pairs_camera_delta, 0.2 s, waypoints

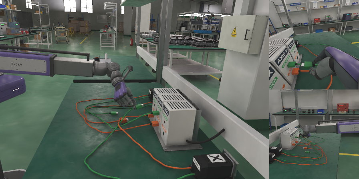R 0 77 947, 63 77 9, -23 30 -93, 0, tips 15 39 122, 16 66 123, 7 32 71, -8 29 65, -17 31 57. Base. Camera 499, 4 -95 -32

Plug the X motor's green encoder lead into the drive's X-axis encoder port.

position x=+1 y=-13 z=+49 rotation rx=+0.8 ry=-1.2 rz=+0.5 thumb thumb_x=+1 thumb_y=+11 thumb_z=-4 index index_x=+1 index_y=-11 index_z=-2 middle middle_x=+0 middle_y=+0 middle_z=-1 ring ring_x=+0 ring_y=-1 ring_z=-2 little little_x=+1 little_y=+0 little_z=+0
